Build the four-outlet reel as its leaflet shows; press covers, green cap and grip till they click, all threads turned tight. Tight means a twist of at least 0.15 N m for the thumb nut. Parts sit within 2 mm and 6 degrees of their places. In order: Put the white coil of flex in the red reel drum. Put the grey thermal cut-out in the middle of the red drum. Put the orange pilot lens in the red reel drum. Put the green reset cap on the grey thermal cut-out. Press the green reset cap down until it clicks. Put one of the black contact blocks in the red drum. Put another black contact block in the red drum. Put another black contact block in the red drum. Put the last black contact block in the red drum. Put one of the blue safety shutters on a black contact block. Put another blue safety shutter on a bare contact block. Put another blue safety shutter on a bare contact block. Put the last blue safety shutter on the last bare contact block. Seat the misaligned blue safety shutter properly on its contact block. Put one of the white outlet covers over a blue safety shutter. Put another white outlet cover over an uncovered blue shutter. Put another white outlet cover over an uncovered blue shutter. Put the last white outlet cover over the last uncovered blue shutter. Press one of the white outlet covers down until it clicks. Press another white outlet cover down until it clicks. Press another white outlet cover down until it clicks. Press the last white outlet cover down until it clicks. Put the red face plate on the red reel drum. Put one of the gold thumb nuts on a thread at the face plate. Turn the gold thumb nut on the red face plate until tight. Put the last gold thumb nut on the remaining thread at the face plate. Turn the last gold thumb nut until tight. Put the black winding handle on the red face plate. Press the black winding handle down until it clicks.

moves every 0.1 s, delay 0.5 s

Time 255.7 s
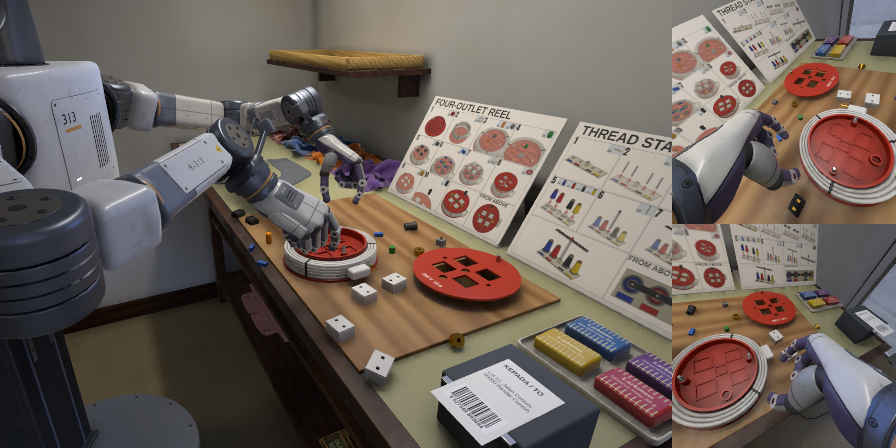C523 R492583422511591539594503467029t515513625i521580626m506534576r491533567l481535561e440543331 L506582477493594466401499515027t515486625i521423625m506466576r491468567l480466561e434556562

R502517507 L499519494499499500500
R502509508 L499510492
R502503507 L498504493
R501501504 L499501495
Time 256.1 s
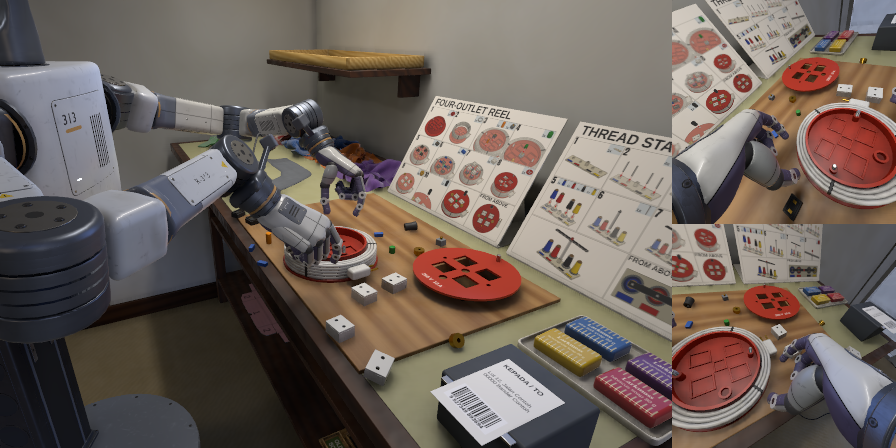C523 R493592424511592537595502468029t515513625i521580626m506534576r491533567l481535561e441547334 L506592476493593464401498515027t515486625i521423625m506466576r491468567l480466561e433560561

hold
R500500501 Lt502501499
R499500502500501500500t502500500 L501500499500502500500t504502499
R498500502500503500500 L502500499500503500500t505502499
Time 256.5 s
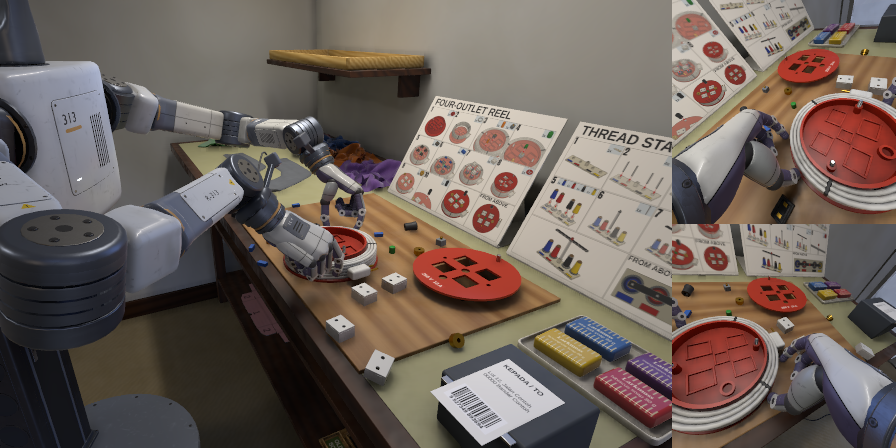C523 R493598426510593536595502468029t515513625i521580626m506534576r491533567l481535561e443550336 L506598474493593463401498514027t515486625i521423625m506466576r491468567l480466561e433563560

R497500502500504500500t503500499i500500499 L503500499500504500500t505502500
R497500502500504500500t504500500 L502499498499503500500t505501500
R497500502500503500500t505499500 L502499498499503500500t505499501
R498500502500503500500 L502499498500503500500
